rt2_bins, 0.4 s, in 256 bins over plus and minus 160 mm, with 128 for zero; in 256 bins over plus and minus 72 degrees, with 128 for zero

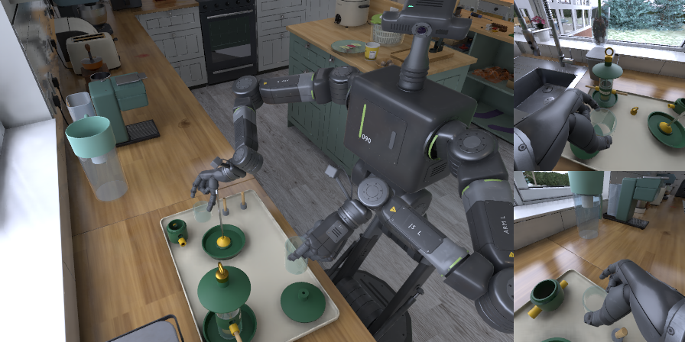R 522 -266 72, 53 13 -84, 24 -97 0, 50, tips 15 2 125, 15 91 126, 6 44 74, -10 40 66, -22 39 59. L 413 121 177, 29 -53 -80, -87 -48 0, 35, tips 15 -13 124, 15 -81 125, 7 -45 63, -10 -43 56, -22 -42 51. Base. Camera 757 575 860, -36 -69 -62, -87 49 -3

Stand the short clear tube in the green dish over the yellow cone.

0 128 129 115 128 128 128 134 128 130 128 128 125 128 128 128 128 128 128 128 128 128 128 128 128 128 128 128 128 203 128 128 128 128 128 128 128 128 128 128 128 128 128 128 128 128 128 128
